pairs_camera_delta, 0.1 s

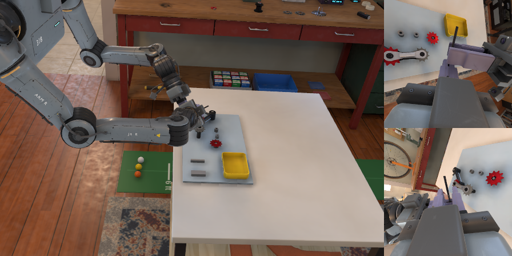R 22 -62 1480, 23 -17 96, 46 89 4, 22. L -8 -43 1497, 46 89 5, -23 17 -96, 3. Base. Camera 984, 7 -81 -59

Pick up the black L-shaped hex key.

R: position x=-2 y=+3 z=-11 | L: position x=+0 y=+0 z=+0 grip=-3 | base forward=+0 left=+0 turn_left=+0.0
